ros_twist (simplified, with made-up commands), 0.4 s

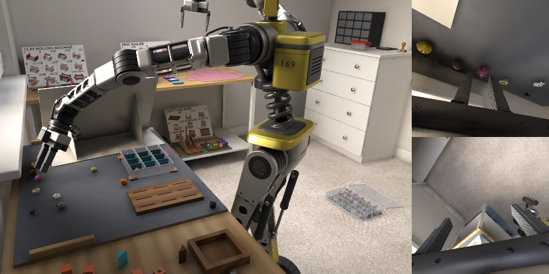R 586 -317 422, 15 0 -99, -88 -45 -13, 110. L 523 585 52, 6 57 -82, -99 11 1, 28. Base. Camera -460 1099 551, 52 -77 -37, -82 -57 1

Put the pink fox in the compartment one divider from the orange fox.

right_twist: {linear: {x: 0.000, y: 0.000, z: 0.000}, angular: {x: 0.00, y: 0.00, z: 0.00}}
right_gripper: {position: 0.110}
left_twist: {linear: {x: -0.004, y: 0.005, z: -0.007}, angular: {x: 0.00, y: 0.00, z: 0.00}}
left_gripper: {position: 0.028}
cmd_vel: {linear: {x: 0.000, y: 0.000}, angular: {z: 0.000}}
